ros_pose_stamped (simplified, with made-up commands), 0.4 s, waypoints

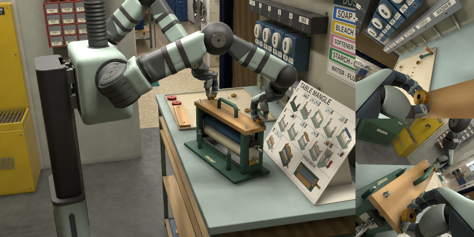R 532 -200 1062, 3 2 -100, -16 99 2, 19, tips 12 24 104, 20 56 105, 5 54 105, -8 36 47. L 490 101 1061, 7 1 -100, -77 -63 -6, 19, tips 13 -22 104, 20 -55 105, 5 -53 105, -8 -35 49. Base. Camera -152 -1341 1605, 30 88 -38, 94 -34 -3
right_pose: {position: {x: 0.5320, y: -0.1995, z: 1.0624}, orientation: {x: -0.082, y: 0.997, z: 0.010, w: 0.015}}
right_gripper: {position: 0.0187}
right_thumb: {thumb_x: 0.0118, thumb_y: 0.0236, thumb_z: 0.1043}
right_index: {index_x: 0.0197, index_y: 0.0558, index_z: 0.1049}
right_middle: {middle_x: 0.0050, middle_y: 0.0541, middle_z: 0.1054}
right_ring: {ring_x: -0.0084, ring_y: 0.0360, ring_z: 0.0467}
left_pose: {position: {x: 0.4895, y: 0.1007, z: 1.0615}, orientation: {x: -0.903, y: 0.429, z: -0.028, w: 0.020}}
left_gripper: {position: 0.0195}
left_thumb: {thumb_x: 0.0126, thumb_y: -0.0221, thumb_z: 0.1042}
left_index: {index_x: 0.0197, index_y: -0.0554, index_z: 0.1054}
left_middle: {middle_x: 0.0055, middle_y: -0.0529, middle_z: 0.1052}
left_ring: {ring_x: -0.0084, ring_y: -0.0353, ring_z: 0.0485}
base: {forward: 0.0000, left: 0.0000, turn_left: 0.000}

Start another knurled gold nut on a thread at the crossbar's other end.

right_pose: {position: {x: 0.5308, y: -0.1996, z: 1.0620}, orientation: {x: 0.059, y: 0.998, z: 0.008, w: 0.015}}
right_gripper: {position: 0.0041}
right_thumb: {thumb_x: 0.0158, thumb_y: 0.0355, thumb_z: 0.1014}
right_index: {index_x: 0.0184, index_y: 0.0496, index_z: 0.1038}
right_middle: {middle_x: 0.0055, middle_y: 0.0483, middle_z: 0.1028}
right_ring: {ring_x: -0.0084, ring_y: 0.0357, ring_z: 0.0466}
left_pose: {position: {x: 0.4899, y: 0.1015, z: 1.0614}, orientation: {x: -0.834, y: 0.551, z: -0.030, w: 0.016}}
left_gripper: {position: 0.0036}
left_thumb: {thumb_x: 0.0127, thumb_y: -0.0282, thumb_z: 0.1030}
left_index: {index_x: 0.0192, index_y: -0.0509, index_z: 0.1040}
left_middle: {middle_x: 0.0055, middle_y: -0.0506, middle_z: 0.1045}
left_ring: {ring_x: -0.0084, ring_y: -0.0349, ring_z: 0.0501}
base: {forward: 0.0000, left: 0.0000, turn_left: -0.001}
